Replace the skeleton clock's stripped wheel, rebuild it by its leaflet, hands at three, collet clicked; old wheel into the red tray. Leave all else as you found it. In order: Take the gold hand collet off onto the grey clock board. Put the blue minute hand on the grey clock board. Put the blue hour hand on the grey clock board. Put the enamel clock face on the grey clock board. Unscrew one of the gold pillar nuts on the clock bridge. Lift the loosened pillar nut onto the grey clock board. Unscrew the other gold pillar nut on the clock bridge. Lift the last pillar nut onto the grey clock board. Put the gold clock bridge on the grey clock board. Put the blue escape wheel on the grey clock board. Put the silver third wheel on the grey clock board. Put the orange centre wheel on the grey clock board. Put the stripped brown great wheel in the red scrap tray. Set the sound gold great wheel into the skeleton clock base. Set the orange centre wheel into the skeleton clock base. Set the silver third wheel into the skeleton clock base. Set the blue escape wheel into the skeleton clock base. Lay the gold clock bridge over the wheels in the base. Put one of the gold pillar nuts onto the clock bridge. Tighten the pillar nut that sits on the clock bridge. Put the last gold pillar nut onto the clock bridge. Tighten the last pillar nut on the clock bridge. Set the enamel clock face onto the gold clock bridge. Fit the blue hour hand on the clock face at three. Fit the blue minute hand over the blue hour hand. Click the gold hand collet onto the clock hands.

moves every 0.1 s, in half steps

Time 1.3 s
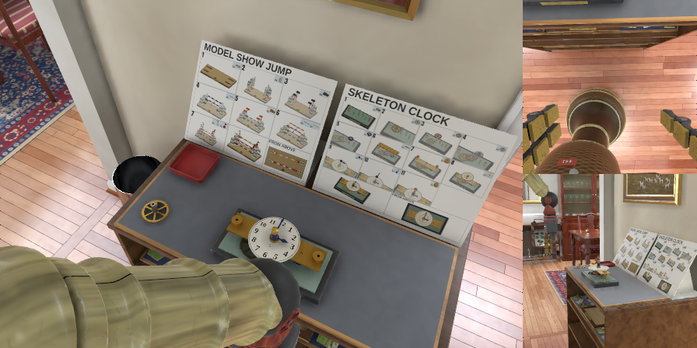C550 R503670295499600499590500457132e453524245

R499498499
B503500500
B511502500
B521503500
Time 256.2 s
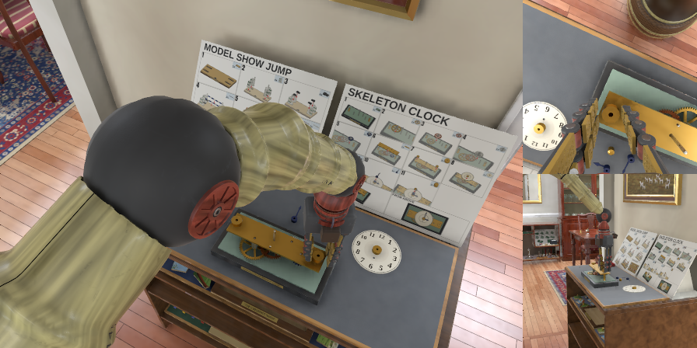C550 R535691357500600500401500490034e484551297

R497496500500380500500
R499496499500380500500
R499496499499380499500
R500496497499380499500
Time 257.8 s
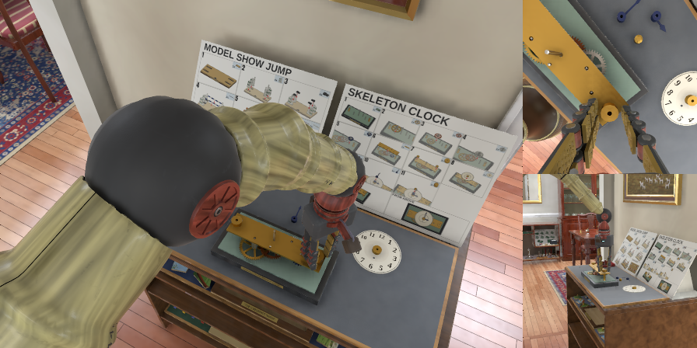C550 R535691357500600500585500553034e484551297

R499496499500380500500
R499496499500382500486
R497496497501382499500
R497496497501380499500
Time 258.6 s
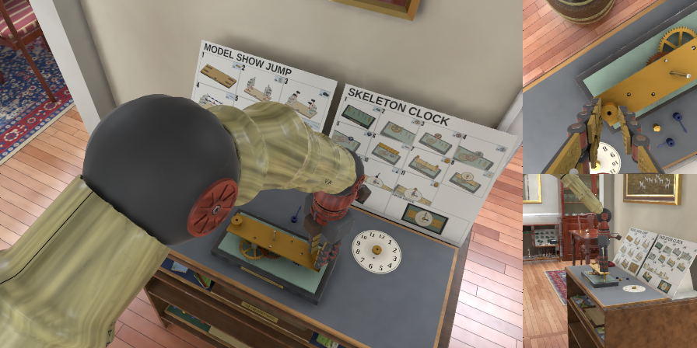C550 R535691358500600500441500581024e484550297

R498498496500496500493
R498498496500500500504
hold
hold
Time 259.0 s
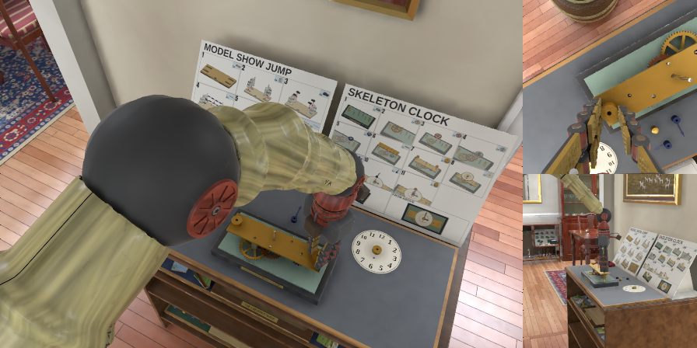C550 R535691358500600501440500580024e484550297

hold
hold
hold
R498498496499552501500
R498498496499602501500
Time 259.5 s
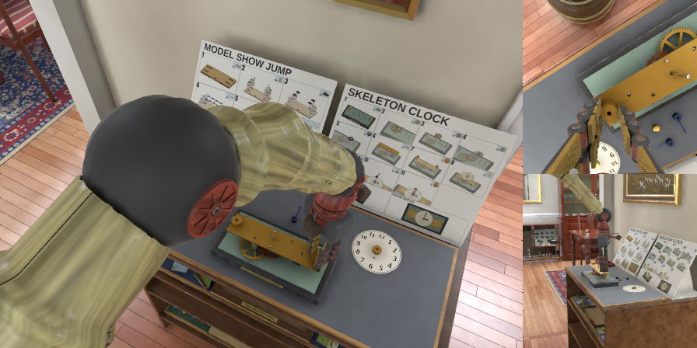C550 R535691358500600501443500582024e484550297

R498498496500620500500
R498498496500620500500
R498498496501620501500
R498498496501622501500
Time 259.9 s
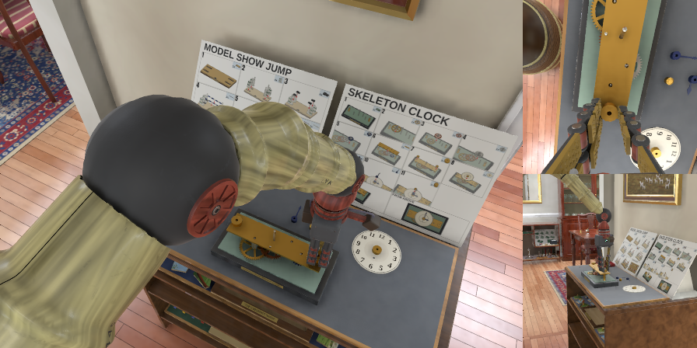C550 R535691357500600500538500593024e484550297

R497498497501620501500
R497498497500620503500
R497498497500620503500
R497498497501620501500
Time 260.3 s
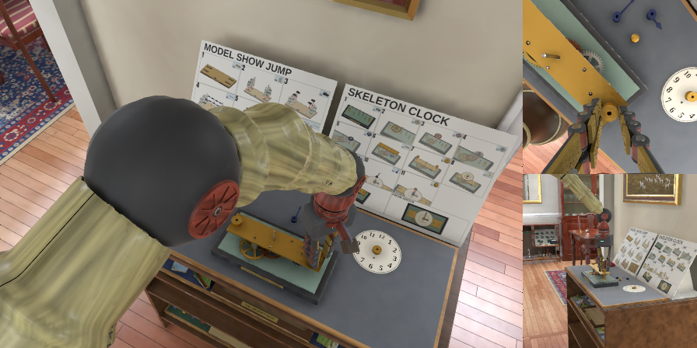C550 R535691357500600500596500528024e484550297

R499498499500620500500
R499498499501620501500
R499498499501620501500
R499498499501620501500
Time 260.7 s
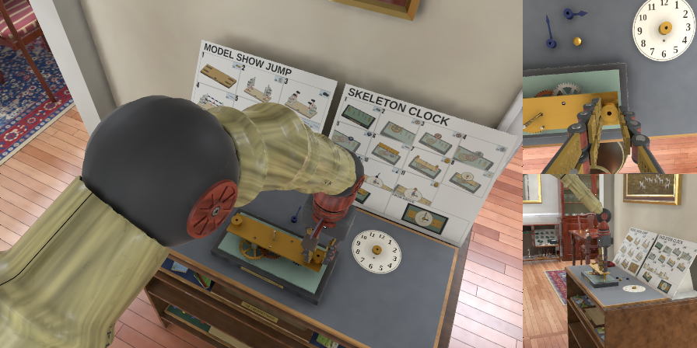C550 R535691357500600500582500442024e484551297

R499498499501620501500
R500498500501620501500
R500498500501620501500
R501498499503620500500
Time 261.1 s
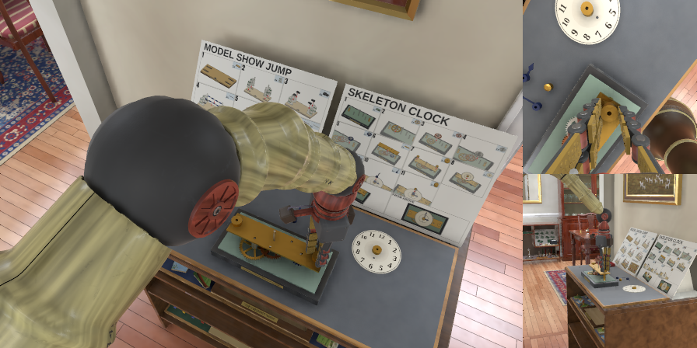C550 R535691357500600499517499401024e484551298

R501498499501620499500
R501498499501620499500
R501498499501620499500
R501498499503620500500
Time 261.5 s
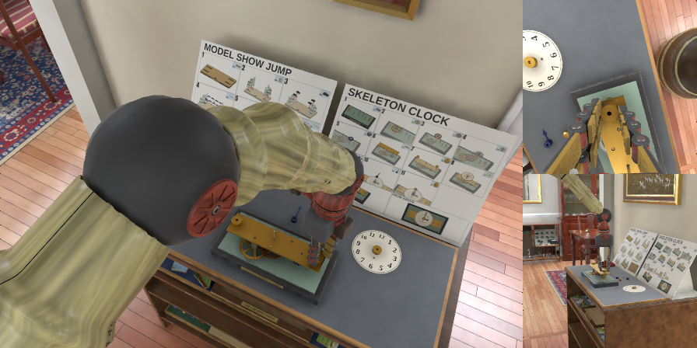C550 R535691357500600499425500433024e484551298

R500498497503620500500
R501498496500620500510
R501498496500618500500
R501498496500602500500
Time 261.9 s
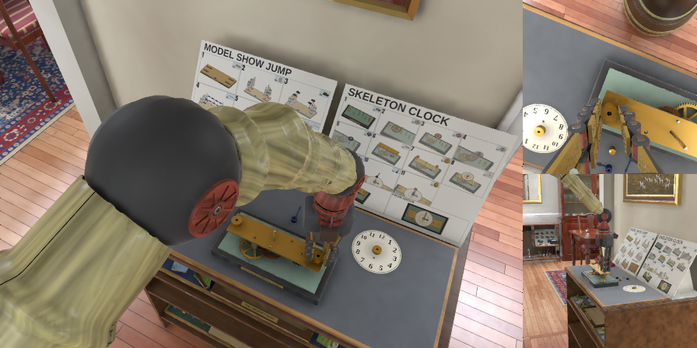C550 R535691357500600500401500516024e484551297

R501498496500520500500
R500498497499432499500
R499496499500388497500
R499496499501380499500
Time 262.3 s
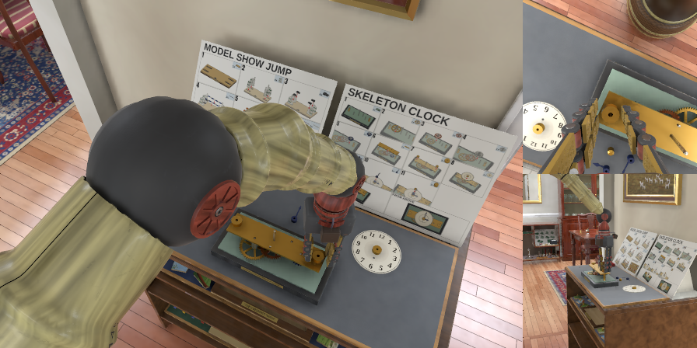C550 R535691357500600500401500489034e484551297

R499494499500380500500
R499496499499380499500
R499496499499380499500
R499496499499380499500
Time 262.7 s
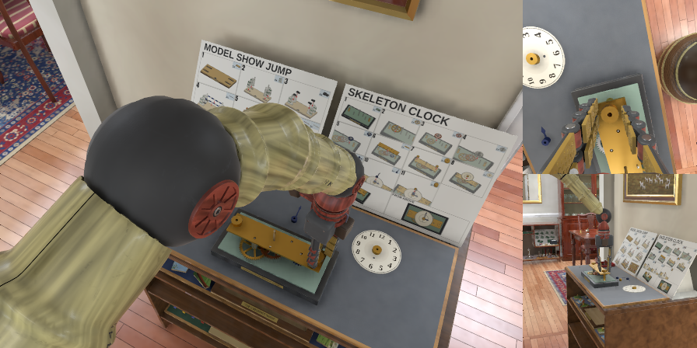C550 R535691357500600500446500416034e484551297

R499496499500380500500
R497498497500382500500
R499498499499382499500
R499496499499380499500
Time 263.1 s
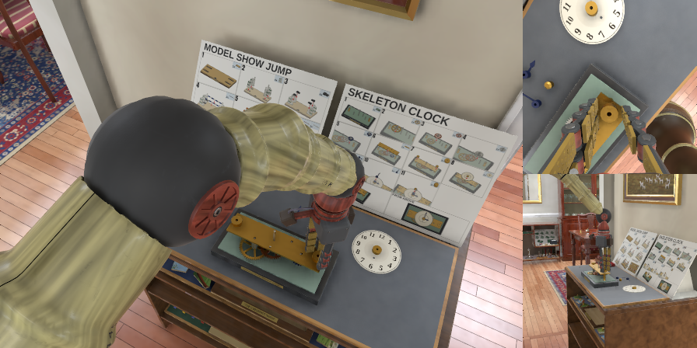C550 R535691357500600500532500405034e484551297

R499496499499380499500
R499496499500380500500
R499496499500380500500
R500496497499380499500
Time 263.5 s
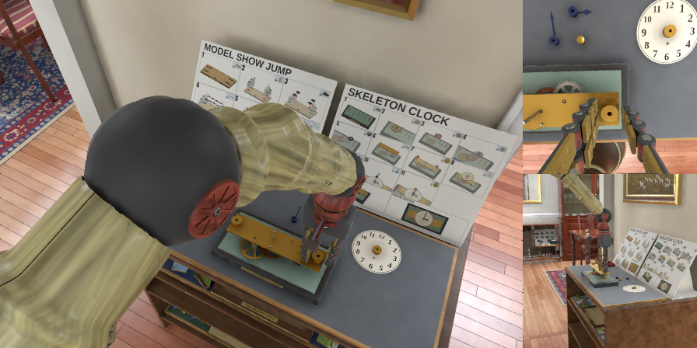C550 R535691357500600500590500456034e484551297

R499496499499380499500
R499496499500380500500
R499498499500382500500
R499498499499382499500
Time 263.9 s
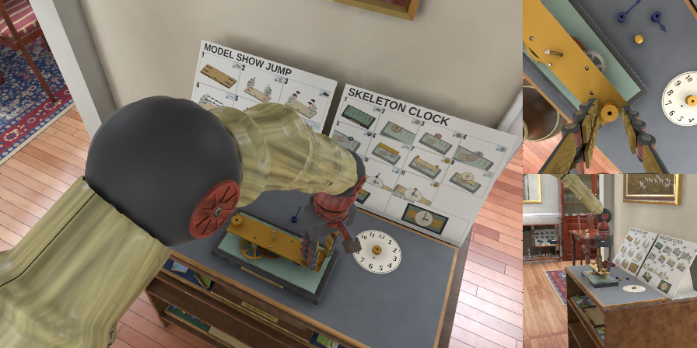C550 R535691357500600500585500552034e484551297

R499496499500380497500
R499496499501380499485
R497496497500380500500
R499496499499380499500
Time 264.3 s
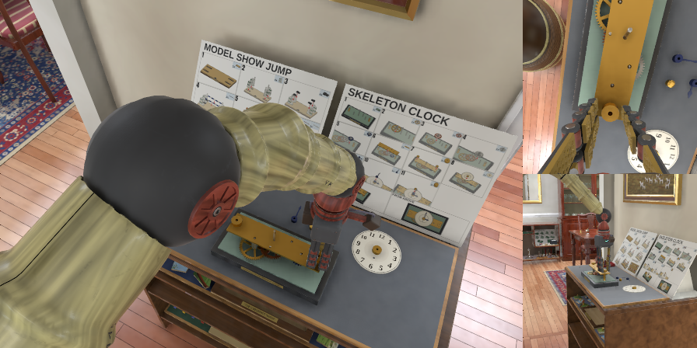C550 R535691357500600500512500599034e484551297

R499496499499380499500
R499498499500390500500
R499498499500430500500
hold
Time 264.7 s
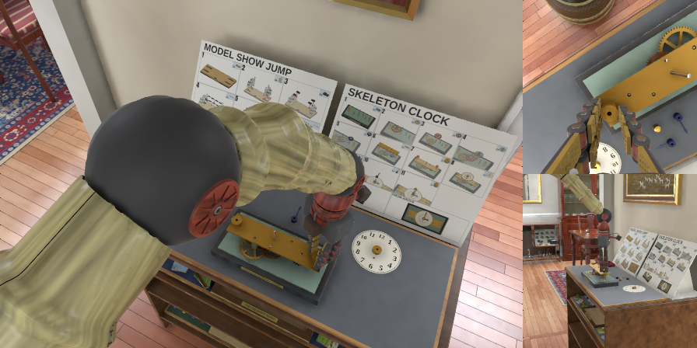C550 R535691358500600500441500581024e484551297

hold
hold
R498496496500500500493
R498496496500500500504
hold
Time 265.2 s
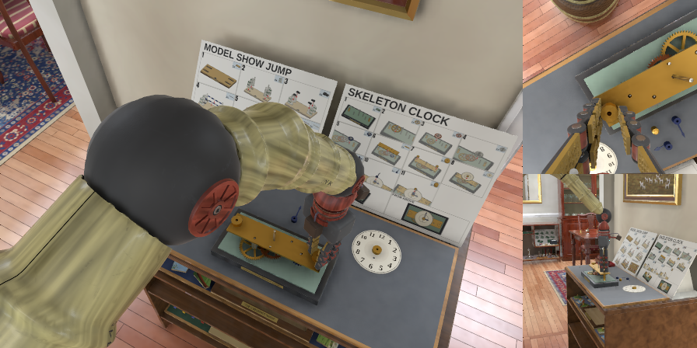C550 R535691358500600500440500580024e484551297

hold
R498496496500552500500
R498496496500602500500
R498496496501620501500
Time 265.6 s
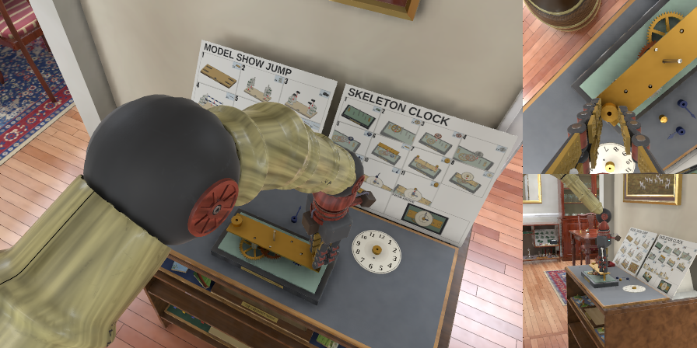C550 R535691357500600500472500596024e484551297

R498496496501622501500
R498496496501622501500
R498496496500622503500
R498496496500622503500
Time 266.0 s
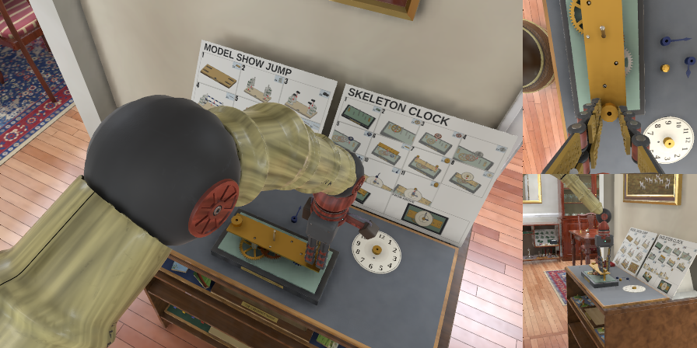C550 R535691357500600500557500582024e484551297

R497496497500622500500
R497496497500620500500
R497496497501620501500
R497496497501620501500
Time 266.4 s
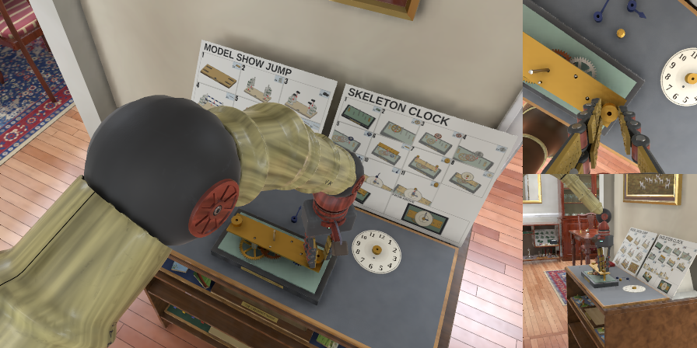C550 R535691357500600500600500506024e484551297

R499496499501620501500
R499496499501620501500
R499496499501620501500
R499496499501620501500
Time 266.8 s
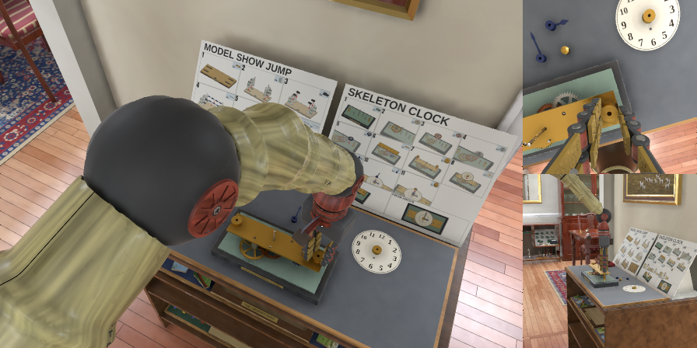C550 R535691357500600499567499426024e484551298

R499496499501620501500
R500496500503620500500
R500496500503620500500
R501496499503620500500
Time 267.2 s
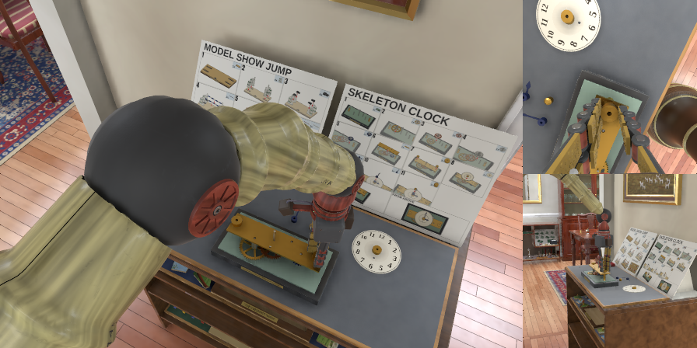C550 R535691357500600499483499401024e484551298

R501496499503620500500
R501496499501620499500
R501496499501620499500
R500496497501618499500
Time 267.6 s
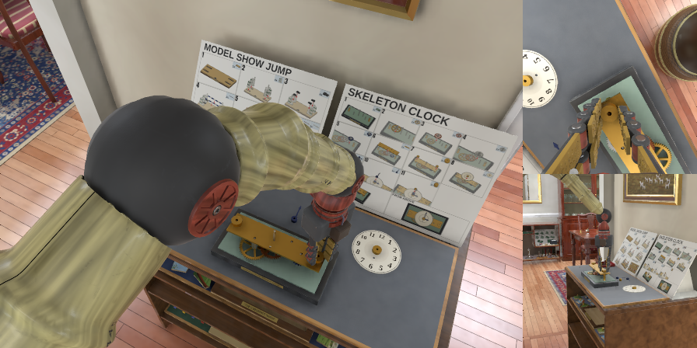C550 R535691357500600500418500442024e484551298

R500496497500618500510
R500496497500620500500
R501496496501604499500
R501496496501520499500
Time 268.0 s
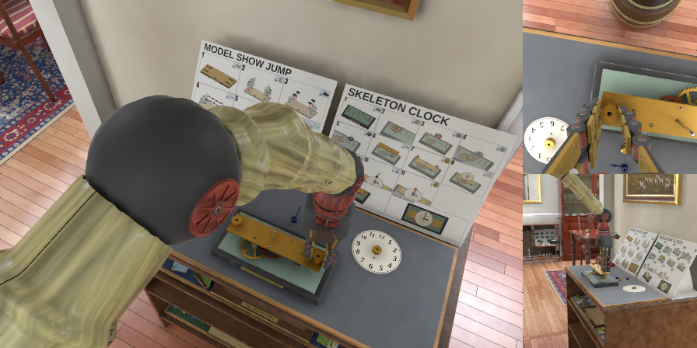C550 R535691357500600500406500534027e484551297

R499496499500432500500
R497498500500388500500
R499498499499380499500
R497498497499380499500
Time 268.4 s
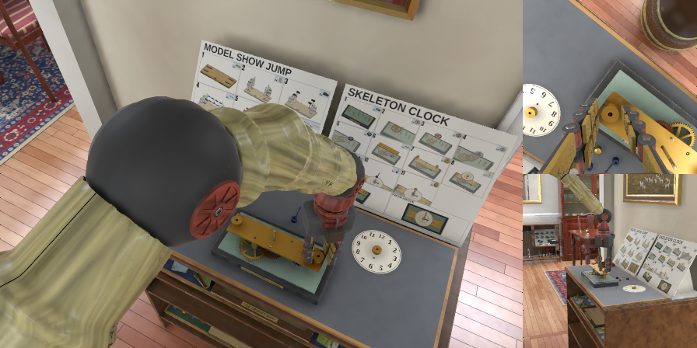C550 R535691357500600500405500468034e484551297

R497496497500380500500
R499496499500380500500
R500496497499380499500
R499496499499380499500
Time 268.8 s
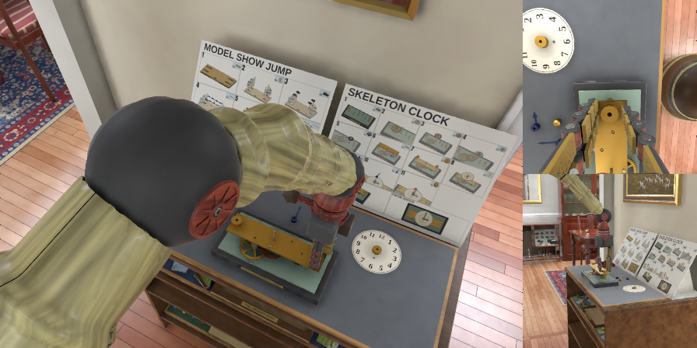C550 R535691357500600500467500406034e484551297

R499496499500380500500
R499496499500380500500
R499498499499382499500
R499498499499382499500
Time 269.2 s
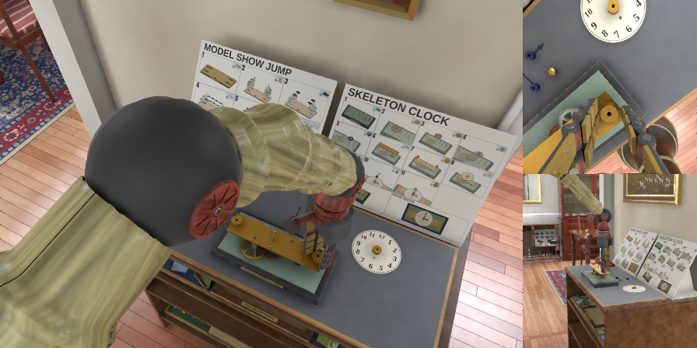C550 R535691357500600500543500410034e484551297

R499496499500380500500
R499496499500380500500
R499496499499380499500
R499496499499380499500
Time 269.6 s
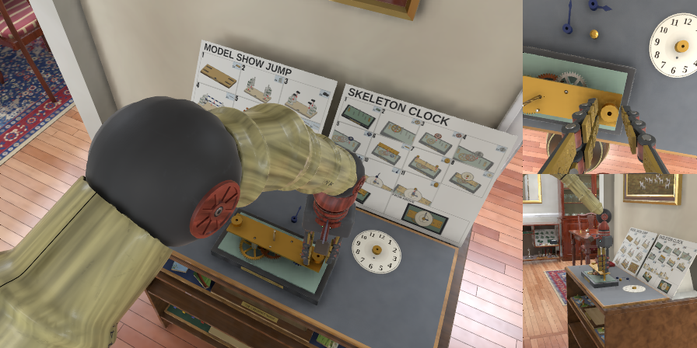C550 R535691357500600500599500488034e484551298

R499496499500380500500
R499498499500380500500
R499498499501382499500
R499496499500382497500
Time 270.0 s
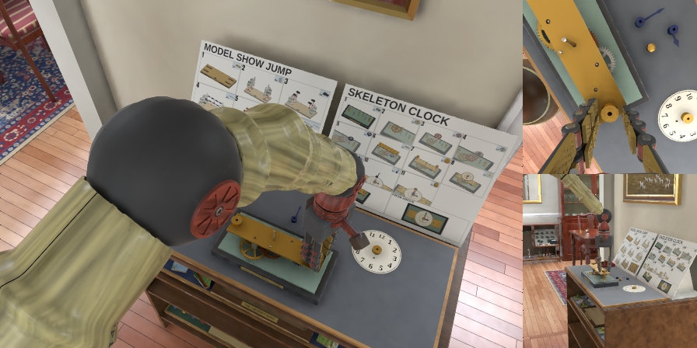C550 R535691357500600500579500562034e484551297

R499496499499380499485
R499496499499380499500
R499496499500380500500
R497496497500380500500
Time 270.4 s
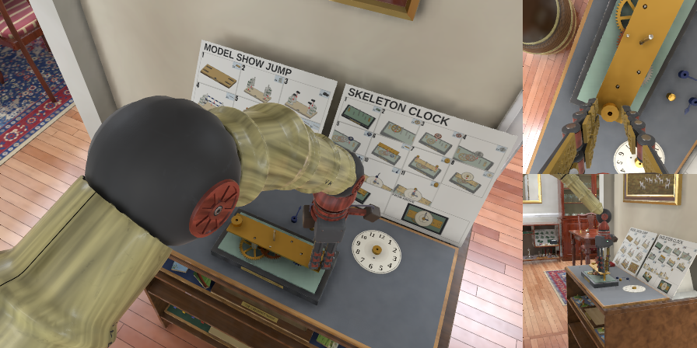C550 R535691357500600500490500599030e484551298

R499496499500388500500
R498496496500430500500
hold
R498496496500496500493
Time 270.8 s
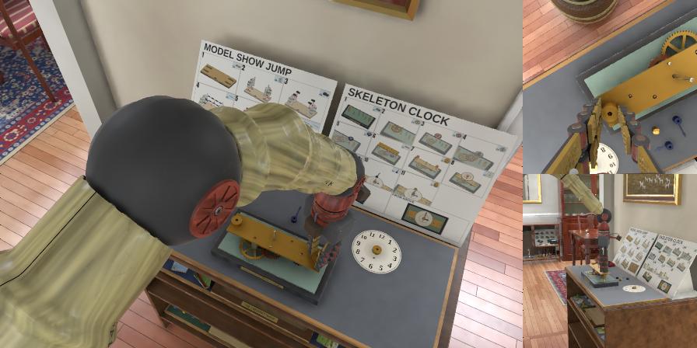C550 R535691357500600500440500580024e484551297

R498496496500500500504
hold
R498496496500510500500
R498496496500552500500
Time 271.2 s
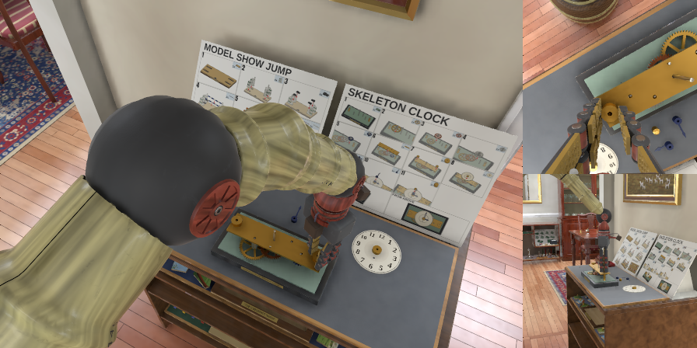C550 R535691357500600500442500581024e484551297

R500496497500596500500
R500496497500616500500
R499496499500622500500
R499496499501622501500
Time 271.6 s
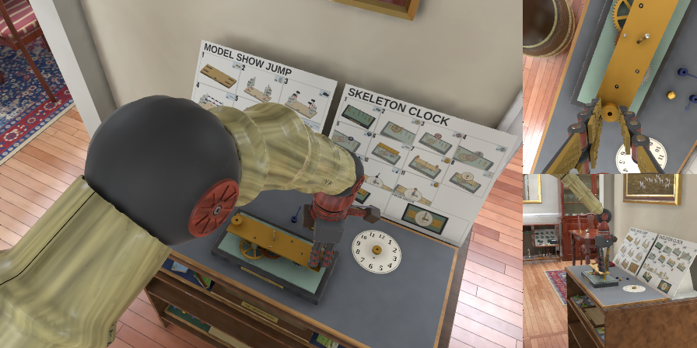C550 R535691357500600500516500599024e484551297

R500496497501620501500
R500496497501620501500
R500496497500620500500
R499496499500620500500
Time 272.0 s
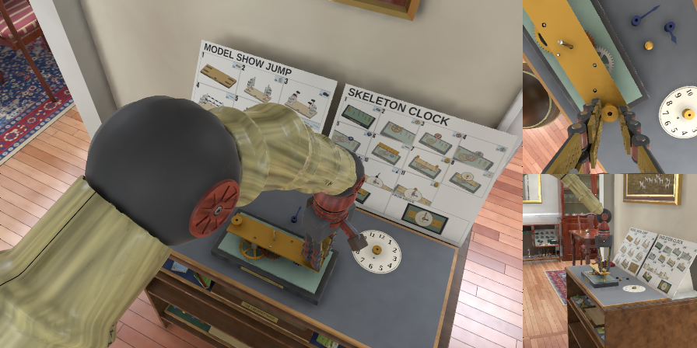C550 R535691357500600500587500549024e484551297

R499496499501620501500
R500496497503620500500
R500496497500620500500
R500496497500620500500
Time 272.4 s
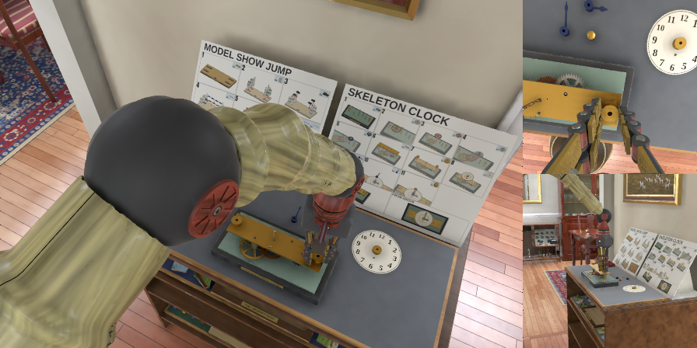C550 R535691357500600500592500462024e484551298

R500496497501620501500
R500496497503620500500
R500496497501620501500
R500496497501620501500
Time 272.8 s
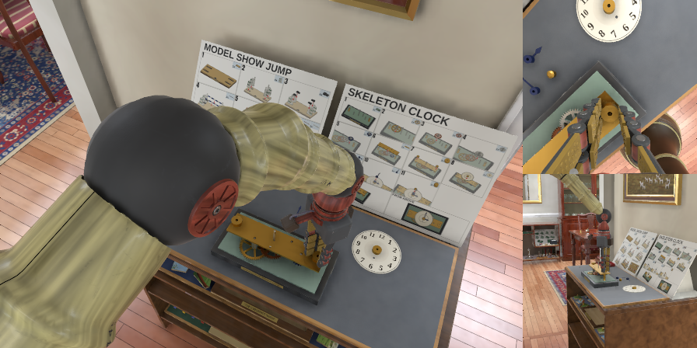C550 R535691357500600500528500404024e484551298

R500496497500620500500
R500496497500620500500
R500496497501620499500
R500496497501620499500
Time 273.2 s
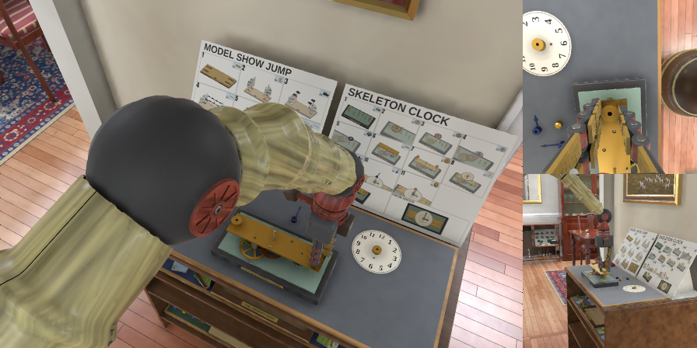C550 R535691357500600500442500418024e484551298

R500496497501620501500
R500496497501620501500
R500496497500620500510
R500496497500620500500
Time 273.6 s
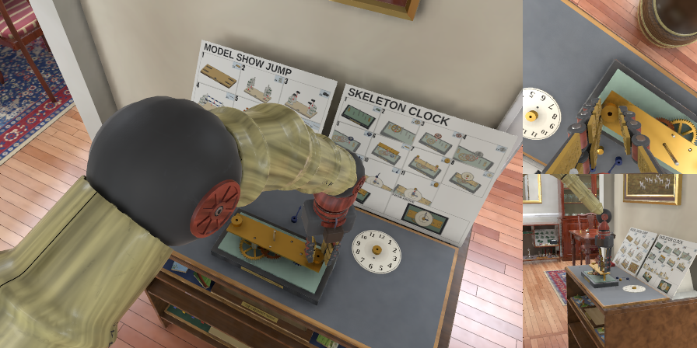C550 R535691357500600500401500483024e484551298

R500496497500602500500
R500496497500520500500
R498496496499432499500
R499498499499388499500
